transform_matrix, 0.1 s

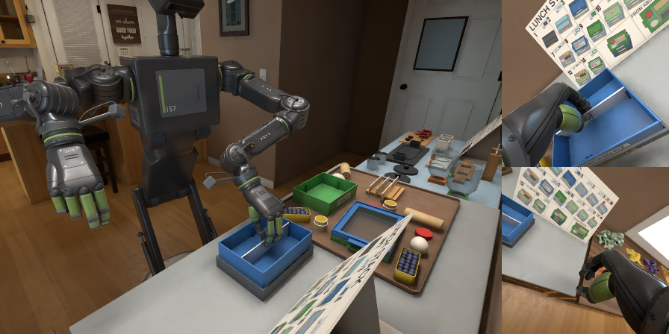R 442 -346 219, -7 0 -100, 100 1 -7, 17, tips 15 31 125, 24 63 125, 6 63 125, -10 41 66, -21 39 60. L 541 -6 66, 12 4 -99, -98 -14 -13, 0, tips 16 -41 124, 23 -54 125, 6 -53 125, -10 -43 56, -22 -42 51. Base. Camera 964 -377 512, -73 55 -40, 60 80 0
right matrix: -0.007 0.997 -0.073 0.442 1.000 0.007 -0.004 -0.346 -0.003 -0.073 -0.997 0.219; gripper: 0.017; thumb: 0.015 0.031 0.125; index: 0.024 0.063 0.125; middle: 0.006 0.063 0.125; ring: -0.010 0.041 0.066; little: -0.021 0.039 0.060
left matrix: 0.142 -0.982 0.124 0.541 -0.990 -0.138 0.036 -0.006 -0.018 -0.128 -0.992 0.066; gripper: 0.000; thumb: 0.016 -0.041 0.124; index: 0.023 -0.054 0.125; middle: 0.006 -0.053 0.125; ring: -0.010 -0.043 0.056; little: -0.022 -0.042 0.051
base: 0.000 0.000 0.000

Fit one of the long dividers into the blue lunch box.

right matrix: -0.007 0.997 -0.073 0.442 1.000 0.007 -0.005 -0.346 -0.005 -0.073 -0.997 0.219; ring: -0.010 0.040 0.066; little: -0.021 0.039 0.059
left matrix: 0.142 -0.982 0.123 0.541 -0.990 -0.139 0.036 -0.006 -0.018 -0.127 -0.992 0.061; thumb: 0.018 -0.059 0.116; index: 0.021 -0.045 0.122; middle: 0.006 -0.044 0.120
